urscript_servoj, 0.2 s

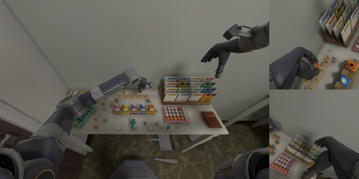R joints 68 92 -50 96 80 -96 24, 484 -342 434, 0 0 -100, 100 0 0, 96, tips 15 -12 123, 21 106 124, 4 106 125, -13 107 122, -28 104 102. L joints 10 65 -72 74 41 -67 33, 581 -50 171, 0 0 -100, -89 46 0, 18, tips 15 -29 125, 25 -62 126, 7 -63 125, -10 -41 58, -21 -40 53. Torso joints 635. Base. Head 0 48. Camera 113 -1 695, 67 0 -74, 0 -100 0
servoj([1.1913, 1.6093, -0.8727, 1.6716, 1.3882, -1.6789, 0.4142]) # right
rq_move(0) # right
set_thumb([0.015, -0.012, 0.123]) # right
set_index([0.021, 0.106, 0.124]) # right
set_middle([0.004, 0.106, 0.125]) # right
set_ring([-0.013, 0.107, 0.122]) # right
set_little([-0.028, 0.104, 0.102]) # right
servoj([0.1742, 1.1292, -1.2494, 1.2968, 0.7162, -1.1699, 0.5690]) # left
rq_move(207) # left
set_thumb([0.015, -0.029, 0.125]) # left
set_index([0.025, -0.062, 0.126]) # left
set_middle([0.007, -0.063, 0.125]) # left
set_ring([-0.010, -0.041, 0.058]) # left
set_little([-0.021, -0.040, 0.053]) # left
set_torso([0.635])
set_base([0.000, 0.000, 0.0000])
set_head([0.0008, 0.8371])

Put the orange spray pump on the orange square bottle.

servoj([0.0772, 1.1236, -1.2540, 1.3492, 0.5780, -1.3122, 0.8453]) # left
rq_move(246) # left
set_thumb([0.016, -0.043, 0.121]) # left
set_index([0.023, -0.053, 0.123]) # left
set_middle([0.006, -0.057, 0.123]) # left
set_ring([-0.010, -0.042, 0.057]) # left
set_little([-0.021, -0.041, 0.052]) # left
set_base([0.000, 0.000, -0.0001])
set_head([-0.0010, 0.8373])
